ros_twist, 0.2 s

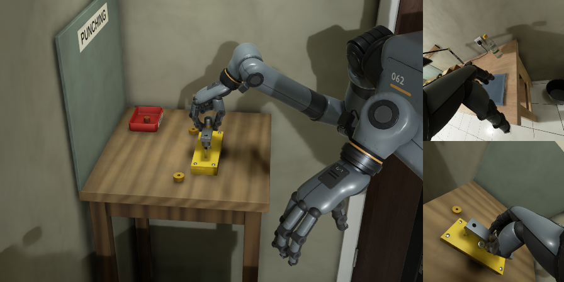R 351 -516 101, 1 1 -100, 85 -53 0, 22, tips 17 26 124, 25 65 125, 6 65 125, -13 42 56. L 484 146 254, 0 0 -100, -100 0 0, 96, tips 17 13 122, 29 -106 123, 6 -107 125, -18 -107 121. Base. Camera 931 685 822, -38 -78 -50, -90 44 0

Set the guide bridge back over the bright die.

right_twist: {linear: {x: 0.000, y: 0.000, z: -0.012}, angular: {x: 0.00, y: 0.00, z: 0.00}}
right_gripper: {position: 0.007}
right_thumb: {thumb_x: 0.000, thumb_y: 0.000, thumb_z: 0.000}
right_index: {index_x: 0.000, index_y: 0.000, index_z: 0.000}
right_middle: {middle_x: 0.000, middle_y: 0.000, middle_z: 0.000}
right_ring: {ring_x: 0.000, ring_y: 0.000, ring_z: 0.000}
left_twist: {linear: {x: 0.000, y: 0.000, z: 0.000}, angular: {x: 0.00, y: 0.00, z: 0.00}}
left_gripper: {position: 0.096}
left_thumb: {thumb_x: 0.000, thumb_y: 0.000, thumb_z: 0.000}
left_index: {index_x: 0.000, index_y: 0.000, index_z: 0.000}
left_middle: {middle_x: 0.000, middle_y: 0.000, middle_z: 0.000}
left_ring: {ring_x: 0.000, ring_y: 0.000, ring_z: 0.000}
cmd_vel: {linear: {x: 0.000, y: 0.000}, angular: {z: 0.00}}
